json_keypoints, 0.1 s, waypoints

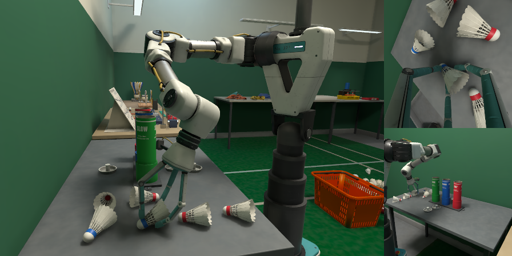R 600 -18 26, 42 -12 -90, -86 27 -44, 38, tips 0 -24 199, 22 12 199, -22 13 199. Base. Camera 876 490 374, -61 -77 -20, -79 62 2
{"arm": {"points": [549.8, -3.4, 133.5, 625.1, -26.2, 38.3, 575.7, -10.5, 13.0], "thumb": [0.0, -24.4, 199.1], "index": [22.4, 12.3, 199.3], "middle": [-22.4, 12.8, 199.0]}, "base": [0.0, 0.0, 0.000]}

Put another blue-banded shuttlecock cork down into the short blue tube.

{"arm": {"points": [550.3, -3.0, 140.6, 619.5, -25.3, 42.4, 580.2, -12.7, 22.5], "thumb": [0.0, -18.4, 198.1], "index": [15.4, 8.3, 197.3], "middle": [-15.4, 8.8, 198.0]}, "base": [-0.1, 0.0, 0.000]}
